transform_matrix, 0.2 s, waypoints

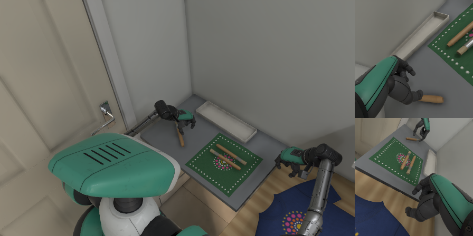R 611 -192 113, 0 3 -100, 7 100 3, 21, tips 15 22 125, 15 72 125, 6 44 74, -10 40 66, -21 39 59. L 553 277 61, 0 1 -100, -99 14 0, 26, tips 15 -18 124, 15 -76 126, 6 -44 74, -10 -40 66, -22 -40 59. Base. Camera -55 -398 1090, 44 54 -72, 70 -71 -10
right matrix: -0.997 0.073 -0.002 0.611 0.073 0.997 0.028 -0.192 0.004 0.028 -1.000 0.113; gripper: 0.021; thumb: 0.015 0.022 0.125; index: 0.015 0.072 0.125; middle: 0.006 0.044 0.074; ring: -0.010 0.040 0.066; little: -0.021 0.039 0.059
left matrix: -0.144 -0.990 -0.004 0.553 -0.990 0.144 0.006 0.277 -0.006 0.005 -1.000 0.061; gripper: 0.026; thumb: 0.015 -0.018 0.124; index: 0.015 -0.076 0.126; middle: 0.006 -0.044 0.074; ring: -0.010 -0.040 0.066; little: -0.022 -0.040 0.059
base: 0.000 0.000 0.000

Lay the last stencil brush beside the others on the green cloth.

right matrix: -0.997 0.073 -0.002 0.611 0.072 0.997 0.028 -0.192 0.004 0.027 -1.000 0.113; thumb: 0.015 0.021 0.125; ring: -0.010 0.040 0.067
left matrix: -0.160 -0.987 -0.007 0.544 -0.987 0.160 0.006 0.314 -0.005 0.008 -1.000 0.051; thumb: 0.015 -0.019 0.124; middle: 0.007 -0.044 0.073; little: -0.021 -0.039 0.060
